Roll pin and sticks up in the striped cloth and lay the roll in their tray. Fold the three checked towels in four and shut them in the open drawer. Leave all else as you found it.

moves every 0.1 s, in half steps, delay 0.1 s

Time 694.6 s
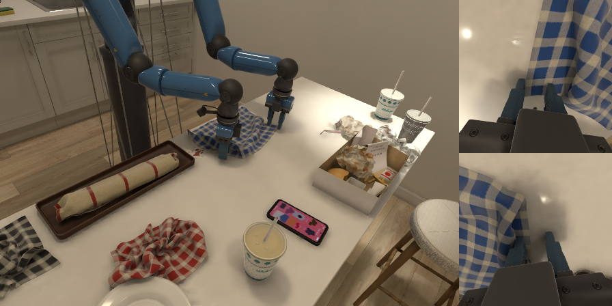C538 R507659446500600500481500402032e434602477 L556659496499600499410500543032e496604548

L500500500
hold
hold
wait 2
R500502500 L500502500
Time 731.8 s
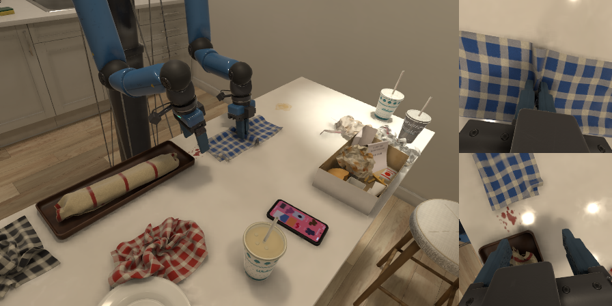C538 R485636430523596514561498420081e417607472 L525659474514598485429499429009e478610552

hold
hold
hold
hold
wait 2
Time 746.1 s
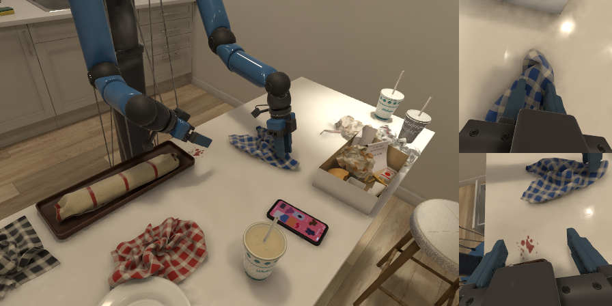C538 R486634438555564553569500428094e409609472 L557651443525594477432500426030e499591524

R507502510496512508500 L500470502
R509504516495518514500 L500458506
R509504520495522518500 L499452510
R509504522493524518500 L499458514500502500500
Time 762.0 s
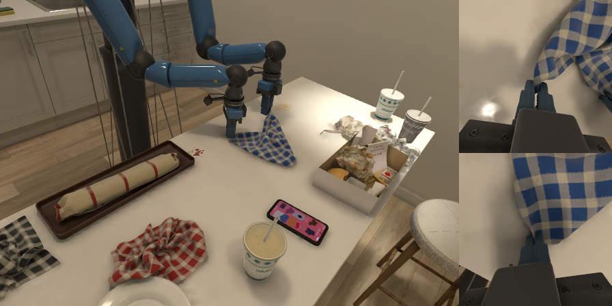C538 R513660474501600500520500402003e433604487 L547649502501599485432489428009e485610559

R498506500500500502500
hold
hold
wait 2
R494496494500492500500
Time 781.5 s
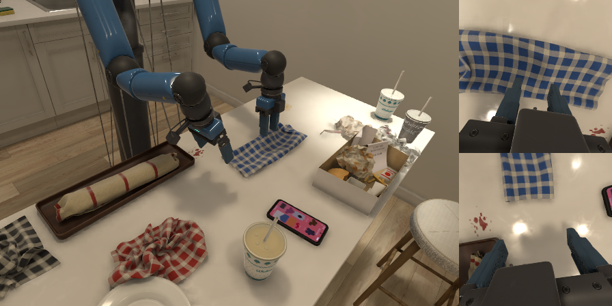C538 R499632414532592524573493432094e427598457 L541642456510599490430500429042e493596528

R473498477510498491500 L432516422496504498500
R475500477510500491500 L434516422
R475500477509500489500 L440520431498502498500
R477500479511498489500 L451522443
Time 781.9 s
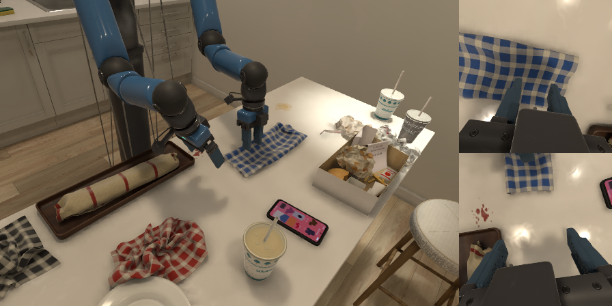C538 R493632409537588531573493432094e424597453 L526646439511599488428500430042e489591518

R477502479511498489500 L468524462498502500500
R477502479511500489500 L485524479496502500500
R477504479511500489500 L495530490
R477504481509498489500 L498532494
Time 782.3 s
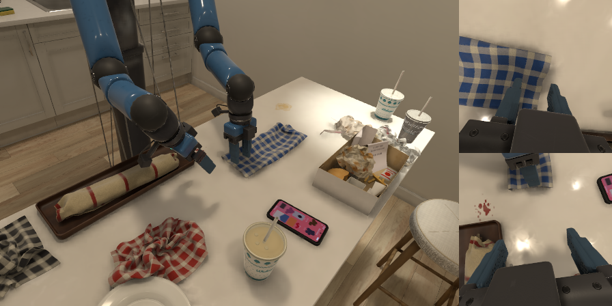C538 R487632404544581538573493432094e421596449 L520652431512598487427499431042e487588514

R481504485508498492500 L498526496
R487502489506500496500 L500518498
R494500494504500498500 L500510500
hold
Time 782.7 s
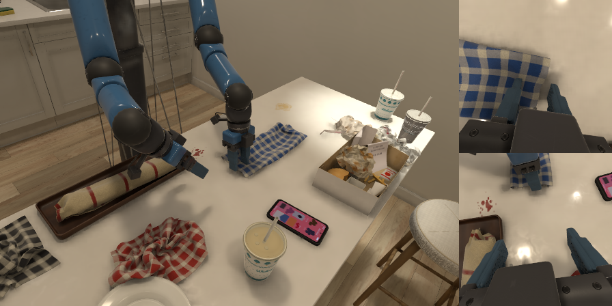C538 R484633401548576543573493432094e419595446 L520657430511598487427499431042e488587513

R500500502
hold
hold
hold
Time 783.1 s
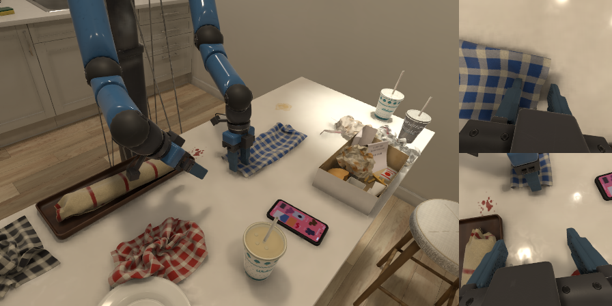C538 R484633401548576544573493432094e419595446 L520658431511598487427499431042e488587513

hold
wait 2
R500498502 L506498506
L511498511
hold
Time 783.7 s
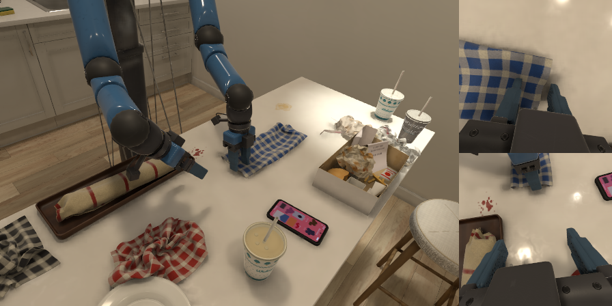C538 R484633401548576544573493432094e419595446 L521657432511598486427499431042e488588514

L502502504
hold
hold
hold
L500502500
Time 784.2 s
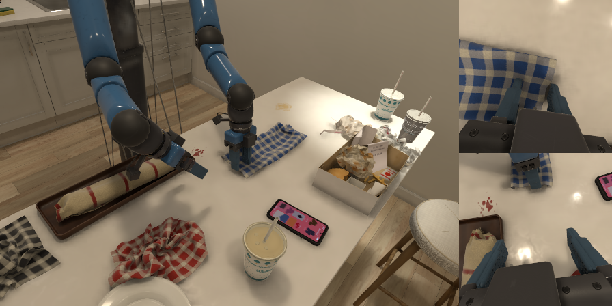C538 R484633401548576544573493432094e419595446 L522658432511598486427499431042e488588514

L500504500
L500506500
L500506500
L500506500
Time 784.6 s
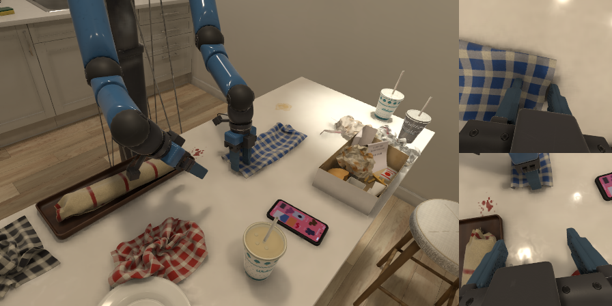C538 R484633401548576544573493432094e419595446 L522659432511598487427499431042e488587514

L500506500500500500494
hold
hold
hold
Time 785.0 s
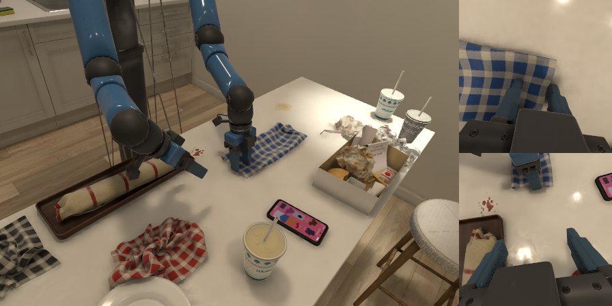C538 R484633401548576544573493432094e419595446 L522659432512598487427499431042e488587513

L500508500
hold
L500506500500500500494
L502506502
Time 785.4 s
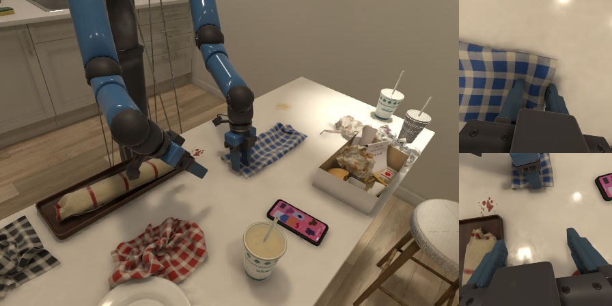C538 R484633401548576544573493432094e419595446 L522659432512598487427500431030e488587513

L502506502500500500494
L502506504
L502506504498500502494
L504506506
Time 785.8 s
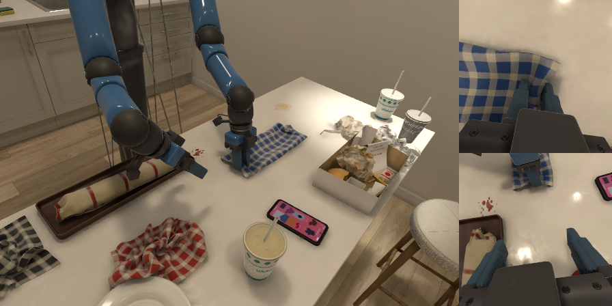C538 R484633401548576544573493432094e419595446 L522659432512598487427499431018e488587514

L504506506500500500494
L504508506
L502508504500500500496
L504508506
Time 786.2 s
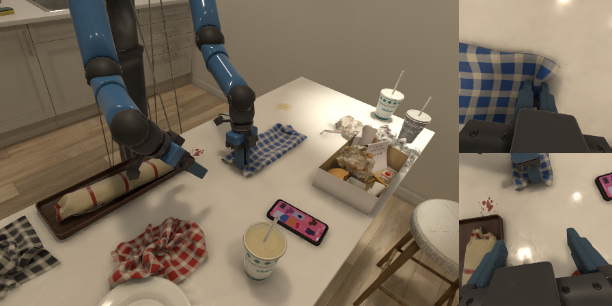C538 R484633401548576544573493432094e419595446 L523659433512598487428500431010e489588514

L504508506500500500497
L504508508
L504508508
L504508508
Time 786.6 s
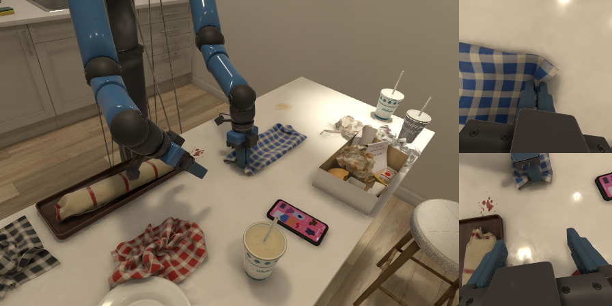C538 R484633401548576544573493432094e419595446 L524659434512598486427499431008e489588515

L504508506500500502497
hold
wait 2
L502500502
L502500504
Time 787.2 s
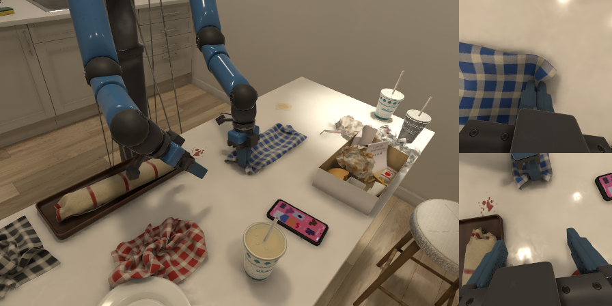C538 R484633401548576544573493432094e419595446 L524659434511598486427499431005e489589516

L502494504
L500486504502500500504
L500482502
L500480500
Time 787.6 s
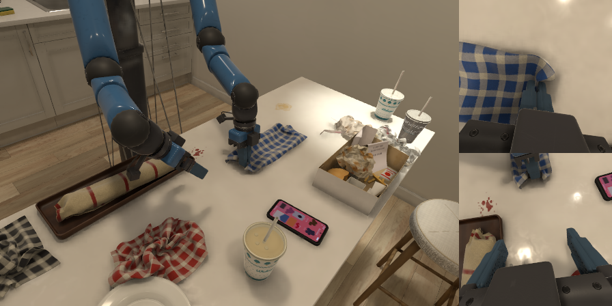C538 R484633401548576544573493432094e419595446 L525657435511599487428499431004e489589516

L500480502
L502482502
L502482502
L500482502
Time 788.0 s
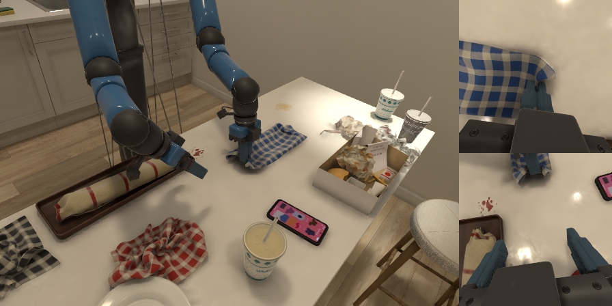C538 R484633401548576544573493432094e419595446 L525653435511599487427499431004e489590517

L500486502
L500490500
L500494500
hold
